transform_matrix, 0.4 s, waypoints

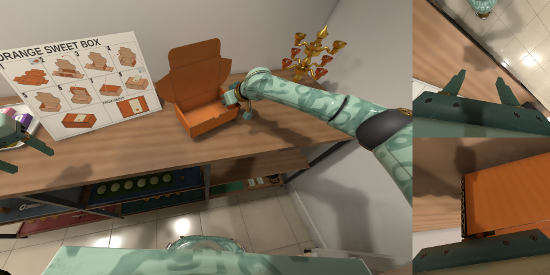R 676 -66 52, 55 36 -75, -55 84 0, 9. L 341 469 120, 0 0 -100, -65 76 0, 69. Base. Head 2 54. Camera 192 2 445, 59 2 -81, 3 -100 0
right matrix: -0.632 -0.546 0.550 0.676 -0.409 0.838 0.361 -0.066 -0.658 0.003 -0.753 0.052; gripper: 0.009
left matrix: -0.758 -0.652 0.002 0.341 -0.652 0.758 -0.003 0.469 0.000 -0.004 -1.000 0.120; gripper: 0.069
base: 0.000 0.000 0.000
head: 0.035 0.942

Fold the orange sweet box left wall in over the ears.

right matrix: -0.632 -0.546 0.550 0.676 -0.408 0.838 0.362 -0.065 -0.659 0.004 -0.752 0.053; gripper: 0.000
left matrix: -0.758 -0.652 0.005 0.341 -0.652 0.758 -0.003 0.470 -0.002 -0.005 -1.000 0.120
base: -0.023 0.066 -0.066
head: 0.033 0.942
